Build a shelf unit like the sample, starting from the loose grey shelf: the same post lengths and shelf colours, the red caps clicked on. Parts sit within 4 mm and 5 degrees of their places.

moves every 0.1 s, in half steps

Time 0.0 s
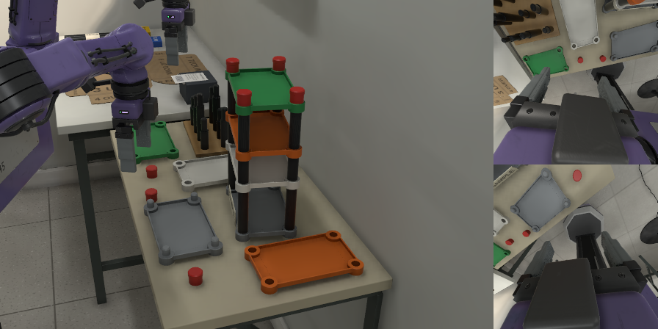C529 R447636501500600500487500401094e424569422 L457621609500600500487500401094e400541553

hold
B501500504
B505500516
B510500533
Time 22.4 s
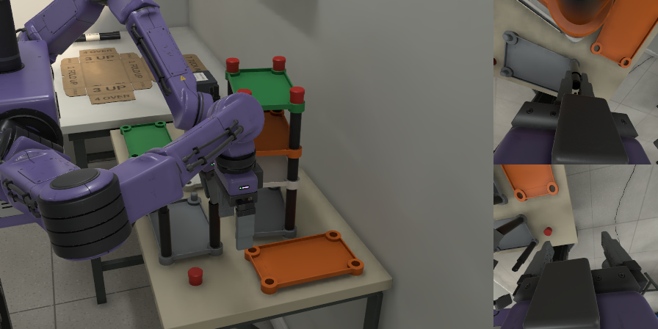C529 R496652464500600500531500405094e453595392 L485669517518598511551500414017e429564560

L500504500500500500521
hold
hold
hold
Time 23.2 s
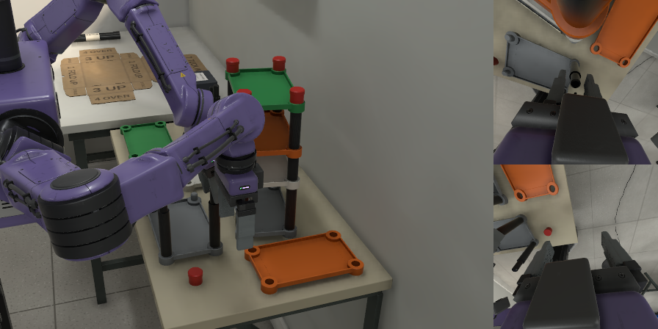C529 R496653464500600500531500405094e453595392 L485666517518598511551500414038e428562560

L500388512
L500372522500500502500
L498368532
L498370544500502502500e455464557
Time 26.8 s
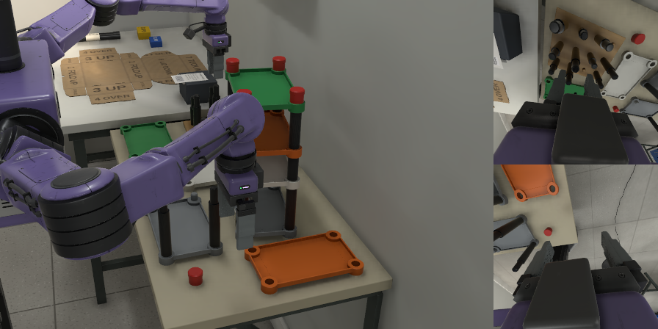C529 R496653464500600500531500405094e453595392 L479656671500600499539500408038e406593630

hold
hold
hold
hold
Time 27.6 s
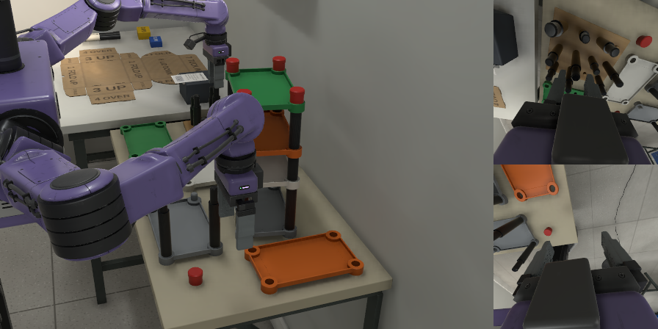C529 R496652464500600500531500405094e453595392 L479665671500600500539500408038e406596631

L500542500
L500536500
L500522500
L500510500
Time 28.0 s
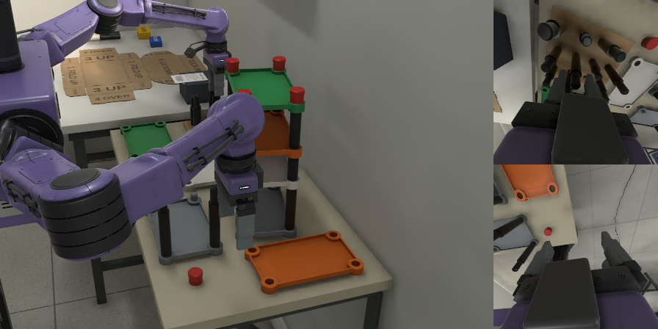C529 R496652464500600500531500405094e453595392 L479670671500600500539500408038e407598631

hold
L500500500500500500462
hold
hold
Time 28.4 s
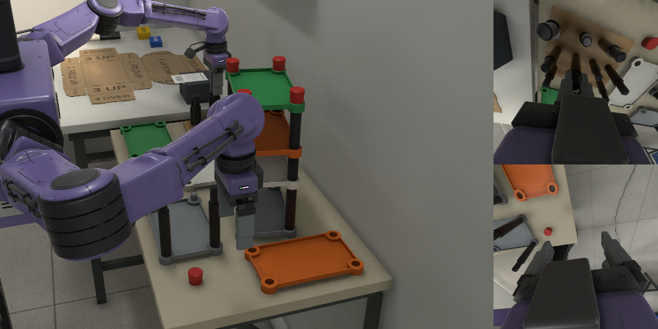C529 R496653464500600500531500405094e453595392 L479671671500600500539500408017e407598631

hold
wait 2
L500476500
L500450500
L500416500
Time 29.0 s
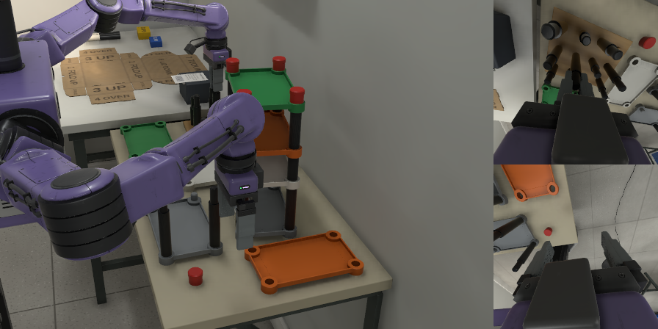C529 R496653464500600500531500405094e453595392 L479667671500600500539500408017e407597631

L498396498
L499394496
L496406489500502500500e488470498
L491424474
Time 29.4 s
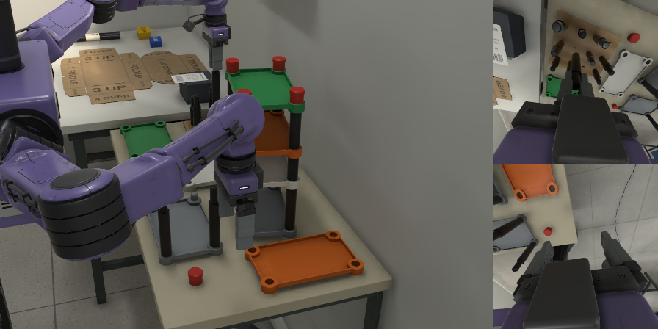C529 R496653464500600500531500405094e453595392 L479650670500600500539500408017e406590629

L484440454500504500500
L476454424500508500500
L466464400500510502500
L461476383498512502500
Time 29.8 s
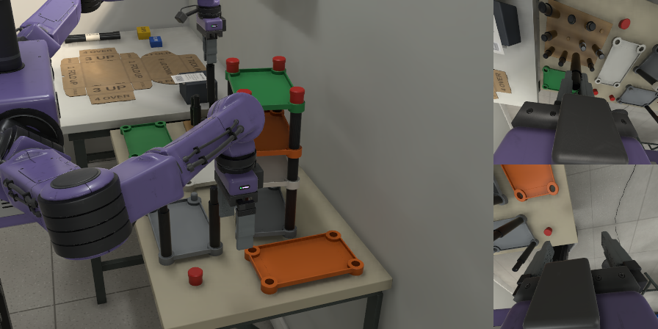C529 R496653464500600500531500405094e453595392 L475640657500600501534501406017e396584631

L459488374498512502500
L459500372498512502500e439496511
L459506372498512502500
L459510372498512502500
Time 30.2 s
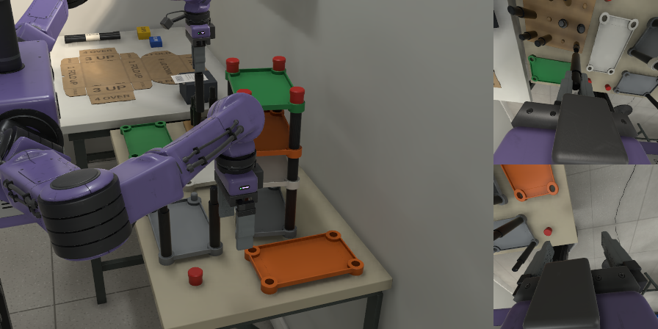C529 R496653464500600500531500405094e453595392 L468640635500600501527500404017e385582633

L459514372498512502500
L457518372498514502500
L457520372498514502500e484498501
L459522374498512502500e492498500
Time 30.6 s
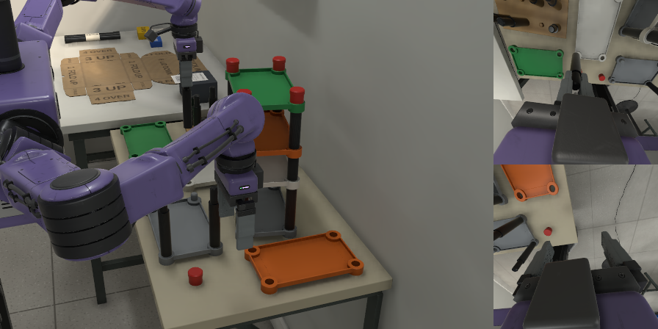C529 R496652464500600500531500405094e453595392 L461643614500600501520501402017e379581633

L459524374498512500500
L459526374498512500500
L459530372498512500500
L459530372498512502500e532474484
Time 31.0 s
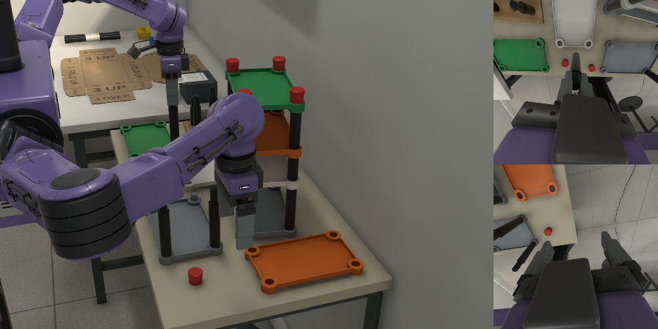C529 R496652464500600500531500405094e453595392 L454647592500600501513501401017e380579632

L461532375498512502500e541472479
L460534376498512502500e550470473
L460536376498512500500e559466466
L461538381498512500500e566466462
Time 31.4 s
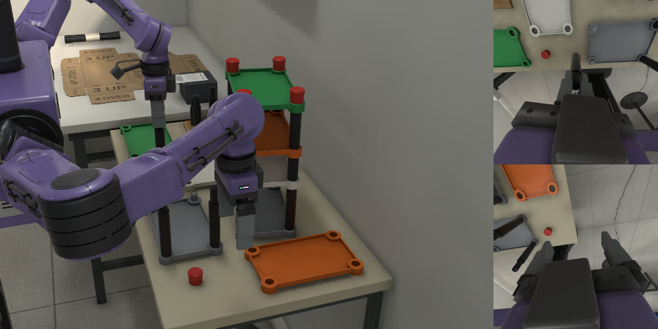C529 R496652464500600500531500405094e453595392 L447653571500600501506501400017e388573627

L464538391498510502500e569470458
L471536415498508502500
L481530439498506502500
L490520466
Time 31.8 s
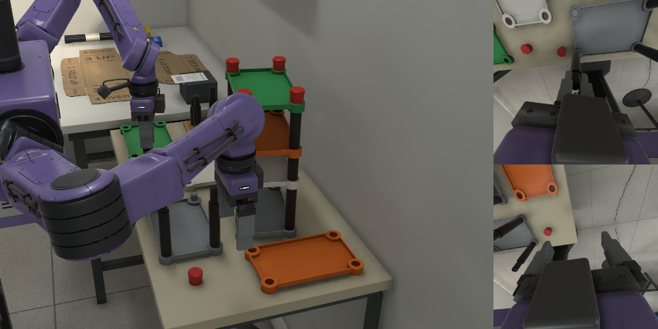C529 R496653464500600500531500405094e453595392 L443658557500600501501501400017e399568620

hold
L497502495
hold
hold
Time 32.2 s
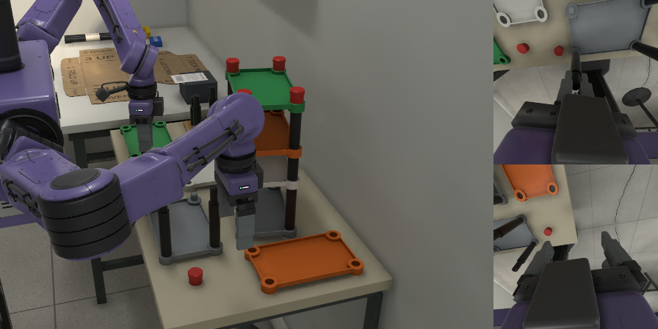C529 R496652464500600500531500405094e453595392 L442659556500600500501500400017e401568619

L500514498
L500530498
L500542498
L500544500e524518501
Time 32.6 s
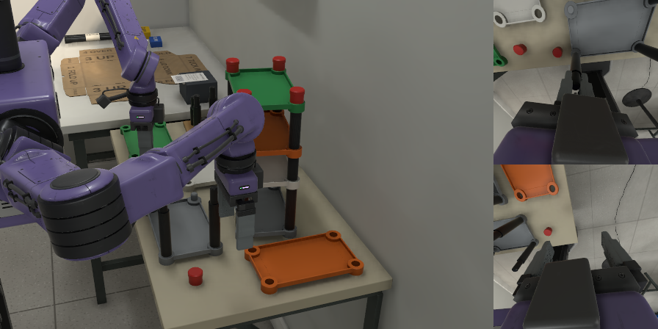C529 R496652464500600500531500405094e453595392 L442663556499600500501500400017e403569619

L500538500
L500530500
L500518500
hold
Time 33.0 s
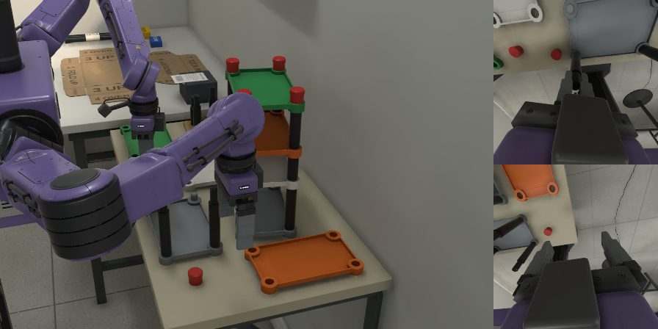C529 R496652464500600500531500405094e453595392 L442668556499600500501500400017e406571619

hold
hold
hold
L500506500498500500521
hold
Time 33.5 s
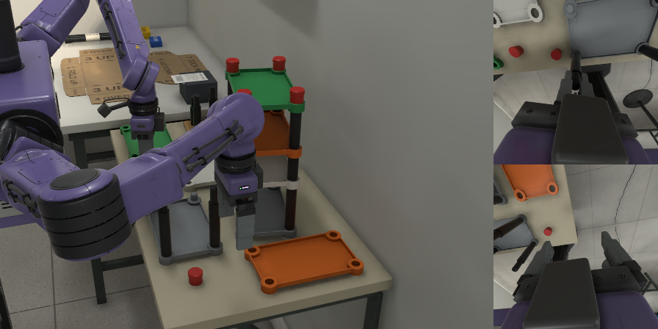C529 R496653464500600500531500405094e453595392 L442669556500600500501500400031e407571619

hold
hold
L498486500
L498462500
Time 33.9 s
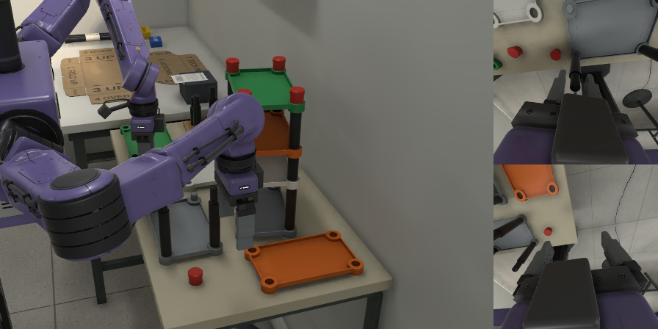C529 R496653464500600500531500405094e453595392 L442669556500600499501499400038e406571619

L500444502
L503436505e462482507
L508444522500498498500e458494517
L519460550503496496500e452510530
